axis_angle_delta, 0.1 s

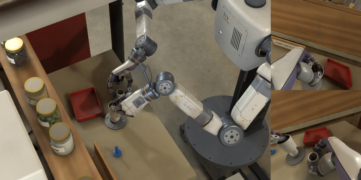R 583 -93 43, 37 65 -67, 87 -50 0, 44, tips 15 17 124, 24 76 125, 6 76 125, -10 41 63, -22 39 57. L 649 0 122, 37 -65 -67, -87 -50 0, 8, tips 15 -29 124, 15 -62 125, 6 -44 72, -10 -40 64, -21 -39 58. Camera 1039 916 1547, -28 -53 -80, -88 47 -1

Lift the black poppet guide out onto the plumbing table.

right position: 0.0 0.0 0.0; thumb: 0.0 0.0 0.0; index: 0.0 0.0 0.0; middle: 0.0 0.0 0.0; ring: 0.0 0.0 0.2; little: 0.1 0.0 0.2
left position: 0.0 0.0 0.5; gripper: 0.0; thumb: 0.0 -0.8 -0.2; index: 0.1 0.7 -0.2; middle: 0.0 0.0 -0.3; ring: 0.0 0.0 -0.3; little: 0.0 0.0 -0.3
